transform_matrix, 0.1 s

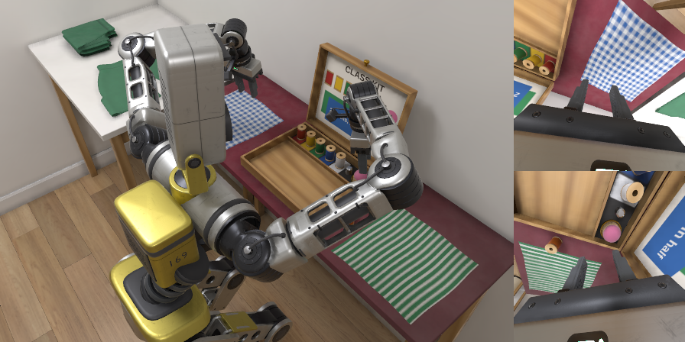R 479 -126 117, 9 -15 -98, 85 53 0, 47. L 406 287 162, 20 4 -98, -24 97 0, 40. Base. Camera -254 -628 934, 43 57 -70, 78 -62 -3
right matrix: -0.523 0.848 0.089 0.479 0.834 0.530 -0.150 -0.126 -0.174 -0.005 -0.985 0.117; gripper: 0.047
left matrix: -0.952 -0.237 0.195 0.406 -0.232 0.972 0.044 0.287 -0.200 -0.004 -0.980 0.162; gripper: 0.040
base: 0.000 0.000 0.000

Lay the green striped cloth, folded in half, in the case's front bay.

right matrix: -0.515 0.853 0.087 0.478 0.839 0.523 -0.151 -0.128 -0.174 -0.005 -0.985 0.117
left matrix: -0.952 -0.236 0.195 0.406 -0.232 0.972 0.045 0.285 -0.200 -0.002 -0.980 0.162
base: 0.000 0.000 -0.090
